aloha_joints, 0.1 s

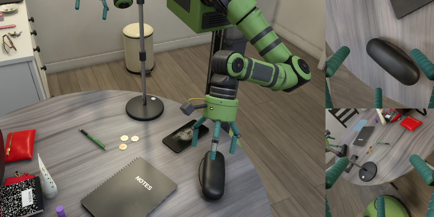R joints 37 39 -17 132 -99 76 -7, 433 -53 282, 33 81 -47, 93 -36 3, 102. L joints -37 41 53 131 -141 95 18, 284 551 102, 31 41 -86, 46 -85 -23, 102. Torso joints 661. Camera 606 994 682, -30 -72 -63, -93 38 0
[-0.647, 0.719, 0.917, 2.291, -2.467, 1.655, 0.310, 1.00, 0.641, 0.672, -0.303, 2.304, -1.724, 1.323, -0.125, 1.00, 0.661]

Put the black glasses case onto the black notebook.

[-0.663, 0.689, 0.873, 2.273, -2.534, 1.643, 0.348, 1.00, 0.641, 0.672, -0.302, 2.304, -1.724, 1.323, -0.126, 1.00, 0.661]
